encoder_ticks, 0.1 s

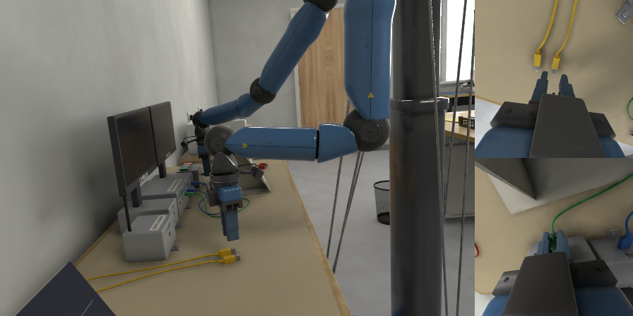R joints 33 34 44 0 -79 148, 524 -502 46, -1 0 -100, 0 100 0, 16. L joints -6 -6 102 0 -96 26, 389 180 56, -1 0 -100, 33 -94 0, 26. Torso joints 746. Base. Camera 308 1037 411, 6 -98 -20, -100 -4 -9
2418,2431,2554,2044,1148,3728,16,1975,1975,3205,2051,957,2339,26,746,0,0,2048

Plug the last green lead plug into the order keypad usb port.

2410,2466,2491,2047,1190,3735,0,1975,1982,3196,2051,957,2340,26,746,0,0,2048
